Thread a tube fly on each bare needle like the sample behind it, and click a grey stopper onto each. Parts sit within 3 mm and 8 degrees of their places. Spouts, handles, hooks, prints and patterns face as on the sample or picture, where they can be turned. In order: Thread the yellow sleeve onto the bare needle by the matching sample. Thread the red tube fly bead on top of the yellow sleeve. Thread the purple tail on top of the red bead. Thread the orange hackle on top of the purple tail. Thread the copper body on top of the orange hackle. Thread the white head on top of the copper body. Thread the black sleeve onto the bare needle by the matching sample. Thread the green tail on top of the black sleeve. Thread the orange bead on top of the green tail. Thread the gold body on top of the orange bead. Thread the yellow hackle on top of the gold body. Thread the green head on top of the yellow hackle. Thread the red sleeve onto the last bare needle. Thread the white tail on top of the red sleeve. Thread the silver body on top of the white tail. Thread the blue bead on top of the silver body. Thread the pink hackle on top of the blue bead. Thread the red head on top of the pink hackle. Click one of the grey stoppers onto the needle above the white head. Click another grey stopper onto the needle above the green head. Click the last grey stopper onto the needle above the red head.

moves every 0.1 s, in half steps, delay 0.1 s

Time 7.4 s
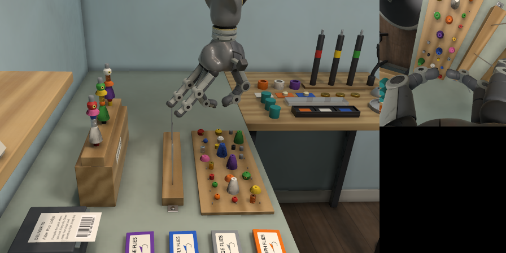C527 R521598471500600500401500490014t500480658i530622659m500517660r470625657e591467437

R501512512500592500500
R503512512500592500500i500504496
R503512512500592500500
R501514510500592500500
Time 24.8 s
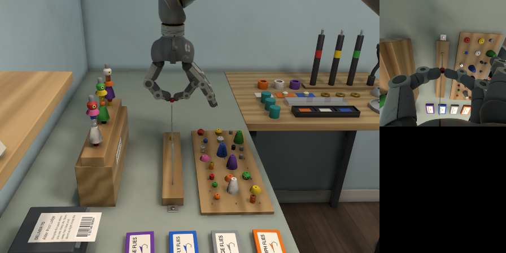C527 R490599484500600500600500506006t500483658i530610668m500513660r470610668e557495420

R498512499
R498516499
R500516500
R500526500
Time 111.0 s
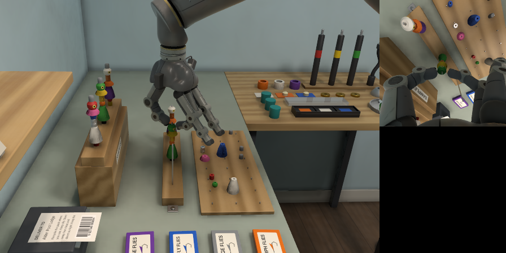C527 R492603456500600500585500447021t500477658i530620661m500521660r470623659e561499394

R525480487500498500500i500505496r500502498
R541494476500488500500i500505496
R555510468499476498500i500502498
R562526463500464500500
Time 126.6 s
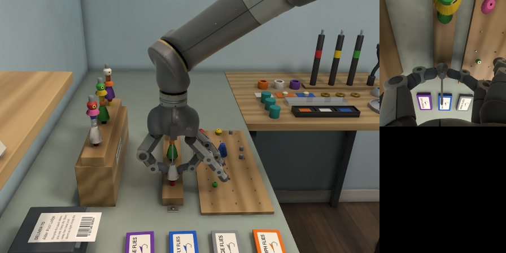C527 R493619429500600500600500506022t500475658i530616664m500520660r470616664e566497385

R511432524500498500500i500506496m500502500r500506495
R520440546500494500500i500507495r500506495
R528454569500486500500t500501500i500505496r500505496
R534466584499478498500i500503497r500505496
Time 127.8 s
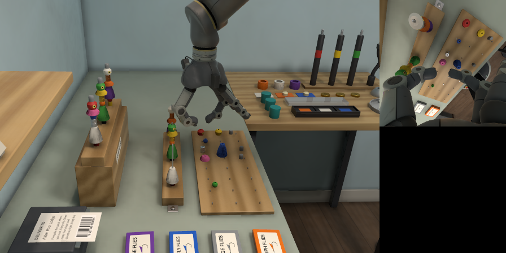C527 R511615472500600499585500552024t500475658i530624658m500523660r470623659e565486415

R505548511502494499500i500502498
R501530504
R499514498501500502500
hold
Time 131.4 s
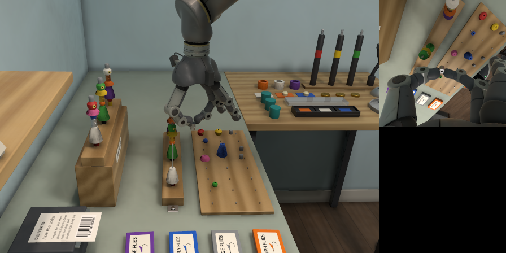C527 R501600448500600500584500554005t500483658i530610668m500512660r470612667e573482402

R461478407
R464486419
R471492434r500502498
R479496454
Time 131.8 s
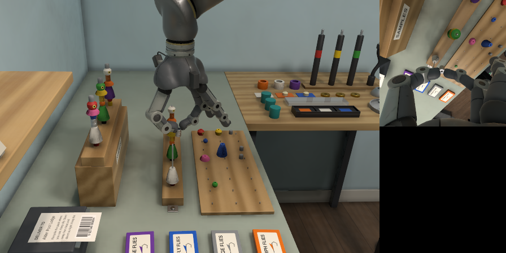C527 R494597431500600500584500554005t500483658i530610668m500512660r470612667e574483394

R488498472
R495500489r500498501
hold
R500500500
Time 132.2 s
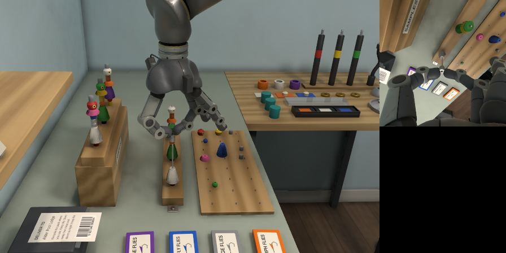C527 R493597429500600500584500554005t500483658i530610668m500512660r470611667e574484393

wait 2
R502506499
R504514499
R504516499
R502516499
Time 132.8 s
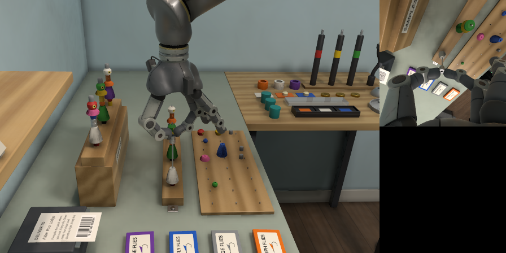C527 R493599429500600500584500554005t500483658i530610668m500512660r470611667e574485393

R500524500
R500538500
R500552500
R501558502
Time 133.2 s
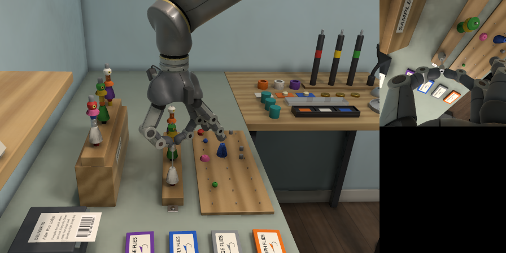C527 R493606429500600500584500555005t500483658i530610668m500512660r470611667e570488392

R500548500
R500530500
hold
hold
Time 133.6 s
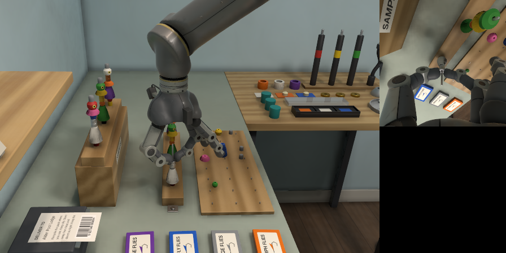C527 R493615429500600500584500554005t500483658i530610668m500512660r470611667e567492392

R500500500
hold
hold
Rt500501500m500499500
R500496500t500499500m500501500
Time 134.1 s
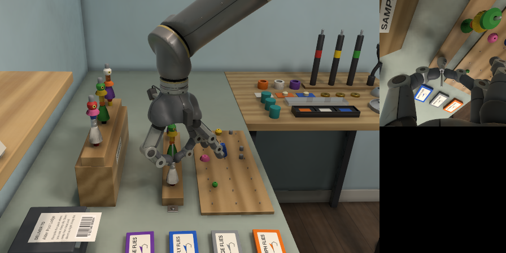C527 R493615429500600500584500554005t500483658i530610668m500512660r470611667e568491392

R500484500t500497500m500502500
R501468502t500496500m500504500
R501438502t500497500i500506496m500506500r500506496
R504414507i500509494r500509493
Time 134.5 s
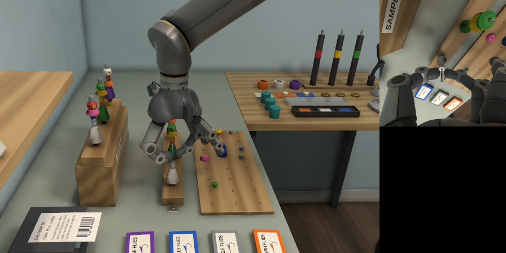C527 R493607429500600500584500554012t500480658i530610667m500515660r470612667e571488392

R512408528i500512492r500511492
R520418555r500508493
R526444578i500506495r500505496
R533472593r500502498
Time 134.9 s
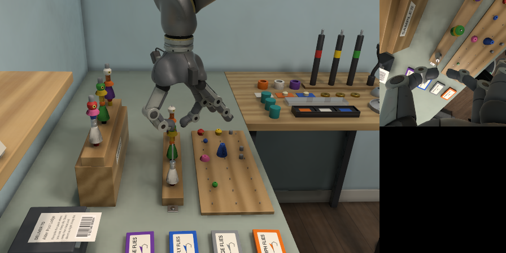C527 R497589440499600500584500555015t500479658i530623659m500518660r470621660e577479398

R537496600
R535512600i500504496r500505496
R534526598
R533538594r500503497
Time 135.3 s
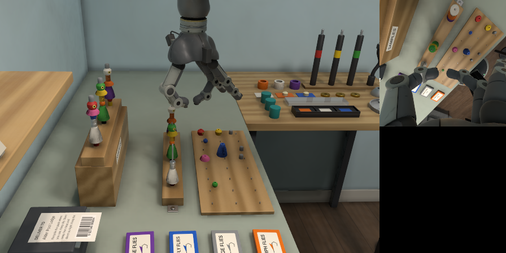C527 R504590459500600500584500555016t500479658i530621661m500518660r470623659e576478408

R534550588
R532562582
R527572573
R521580560
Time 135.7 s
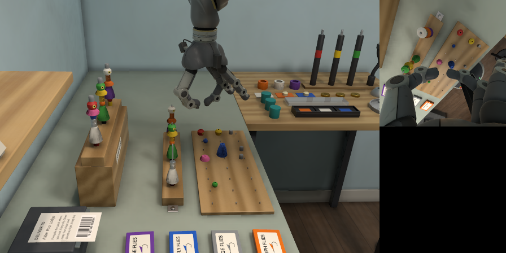C527 R512605481500600499584500555016t500479658i530621660m500518660r470625657e568483419

R514580542
R510572526
R505552511
R503532503
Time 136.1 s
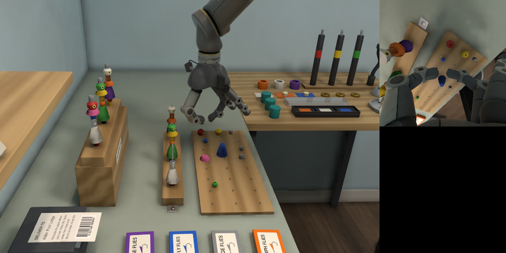C527 R515620487500600499584500555016t500479658i530621660m500518660r470625657e561491425

R500514500
hold
hold
hold
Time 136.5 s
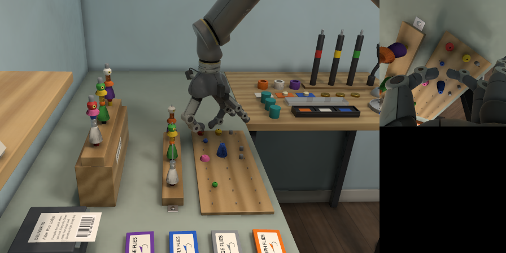C527 R515623487500600500584500555016t500479658i530621660m500518660r470625657e560492425

R501510498
R501522498
R501532498
R500534500
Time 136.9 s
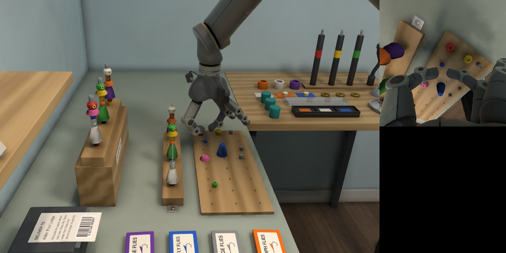C527 R515627487500600500584500555016t500479658i530621660m500518660r470625657e559494426

R500530500
R500524500
R500516500
R500508500
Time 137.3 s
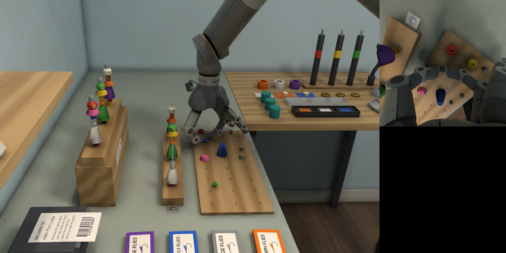C527 R515632487500600500584500554016t500479658i530621660m500518660r470625657e557497427

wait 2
R500500500
hold
Rt500504500i500503497m500496500
Rt500505500m500495500
Rt500505500m500495500
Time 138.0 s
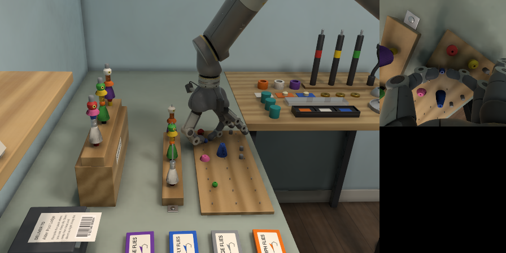C527 R515633487500600500584500554011t500481658i530621660m500516660r470625657e556497427

R501500502t500499500m500495500
Rm500495500
Rt500501499m500498499r500499501
R500500500t500503498i500501499r500494505
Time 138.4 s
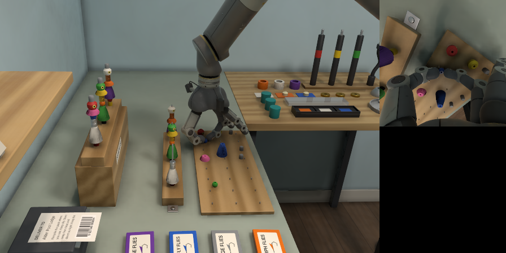C527 R515633487500600500584500554008t500481658i530620661m500512660r470625657e556497427

R499494498t500505498i500499501m500499498r500493506
R499482498i500498501m500498499r500493506
R499460496t500503499i500499501m500497499r500492506
R497442488i500499501
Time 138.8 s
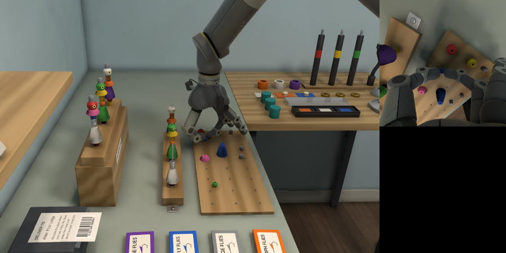C527 R514626486500600500584500554007t500483658i530618663m500513660r470616664e558494426

R490426472500506500500i500496503m500496498r500495504
R482418451500514500500i500498501r500496502
R475424434499520498500e527474436
R470436423499524498500i500498501r500498501
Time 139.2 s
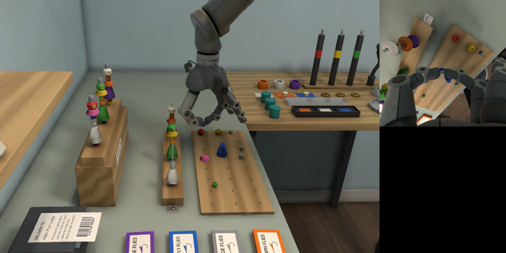C527 R511611477499600500589500546007t500483658i530615665m500513660r470610668e565486415

R467448416499526498500i500495503
R466456410500528500500
R465466408500530500500
R465474406499528498500
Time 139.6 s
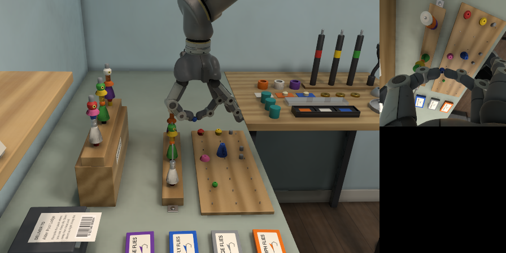C527 R504601457499600500597500526007t500483658i530611667m500513660r470611667e570484401

R464480404499526498500
R464486404498524501500
R467492414498516501500
R473498429500510500500
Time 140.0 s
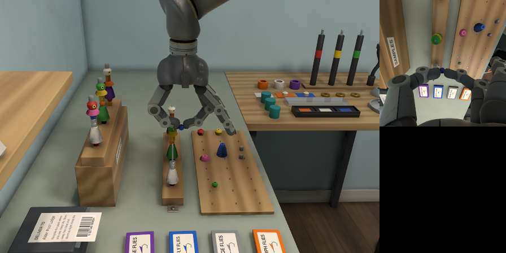C527 R495598435500600500600500508007t500483658i530611667m500513660r470611668e572487389

R481504449500506500500
R490508472
R495506489
hold
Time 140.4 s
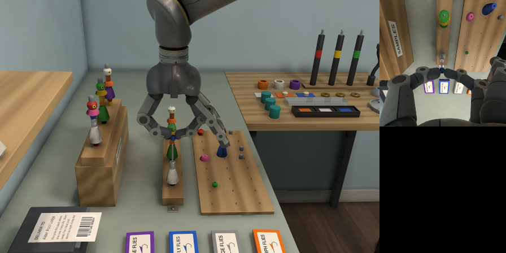C527 R493599429500600501600500506007t500483658i530611667m500513660r470611668e572490385

hold
hold
R500506500
R501512498
R502514499
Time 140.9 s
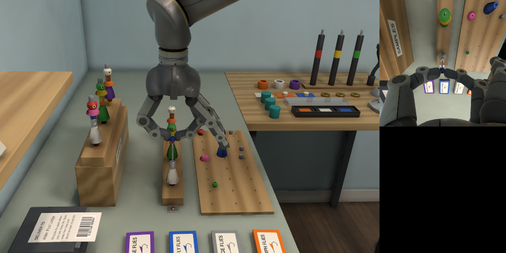C527 R493600429500600500600500506007t500483658i530611667m500513660r470611668e572490385

R500514500
R500518500
R500524500
R500534500
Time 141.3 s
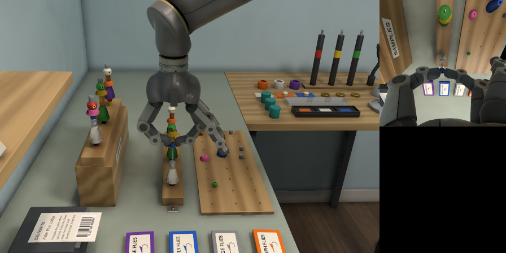C527 R493605429500600500600500506007t500483658i530611667m500513660r470611668e571492385

R500542500
R500536500
R500522500
R500510500
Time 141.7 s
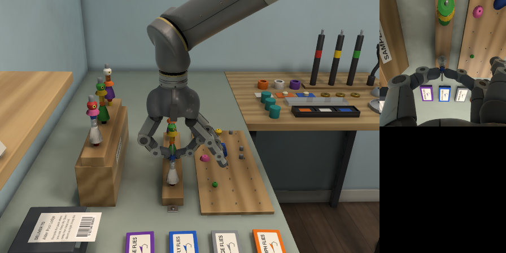C527 R493612429500600500600500506007t500483658i530611667m500513660r470611668e568495385

hold
hold
hold
R500498500t500501500m500498499
R500496500t500500499m500499500
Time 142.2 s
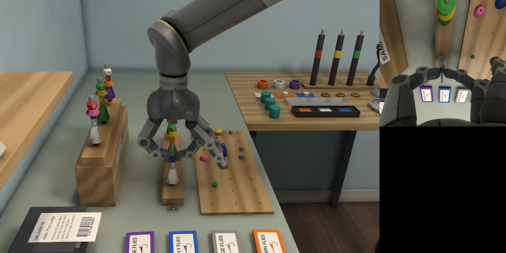C527 R493612429500600500600500506007t500483658i530611667m500513660r470611668e568495385

R500484500t500498500m500502500
R501470502t500497500m500503500
R507450509500504500500t500495500i500502499m500507500r500502499
R512436519500510500500t500492500i500508495m500510500r500508495
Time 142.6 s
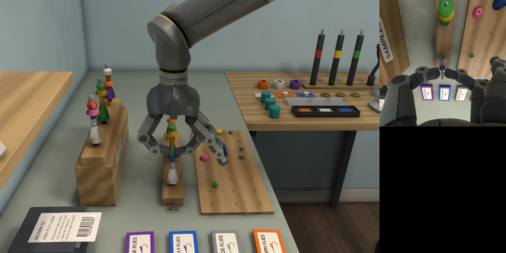C527 R494606429500600500600500505012t500480658i530611667m500515660r470611667e570492385

R524442539500522500500t500494500i500510493r500510492
R536462558500532500500i500510493r500509492
R539492572499540498500i500506494r500505495
R542516575499544498500i500504496r500506495
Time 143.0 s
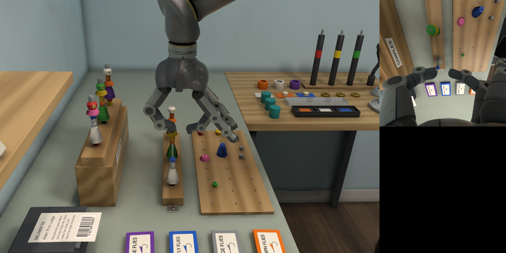C527 R500597441500600500598500481025t500475658i530622659m500523660r470618663e573487388

R541536571500542500500i500502498r500507494
R540548568500536500500i500503497
R537558562500524500500i500503497
R531564556500510500500i500503497
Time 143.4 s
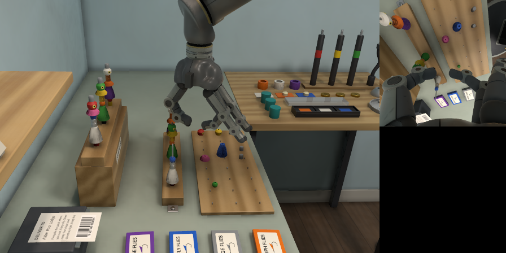C527 R508606455500600500590500457026t500474658i530620661m500524660r470623659e568491392

R525566543i500503497
R517564530502500499500i500506495
R509548516
R504530505i500504497
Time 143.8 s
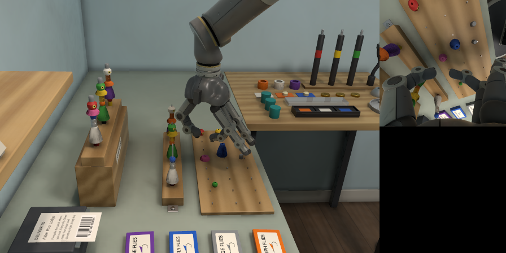C527 R513621463500600500589499455026t500474658i530621660m500524660r470623658e561497396

R502512501i500503497
hold
hold
hold
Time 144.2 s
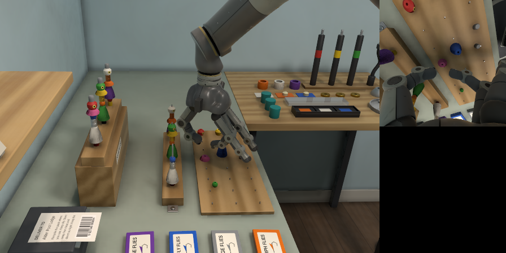C527 R514623464500600500589500455026t500474658i530624658m500524660r470623658e560498396

R499512498
R499524498
R499534498
R500536500
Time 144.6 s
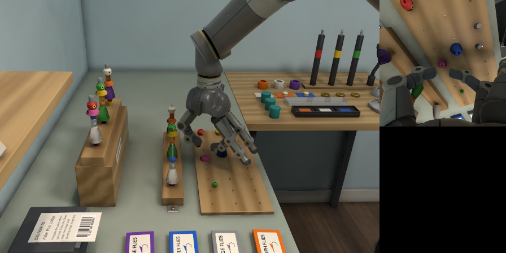C527 R513626463500600500589500455026t500474658i530624657m500524660r470623658e558501396

R501534502
R500528500
R500516500
R502508499
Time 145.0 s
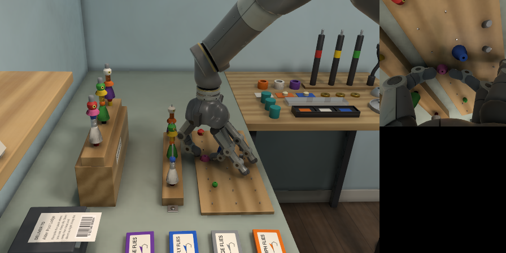C527 R513633463500600500589500455026t500474658i530624657m500524660r470623658e556504397

hold
R500502500
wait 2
Rt500505500m500495500
hold
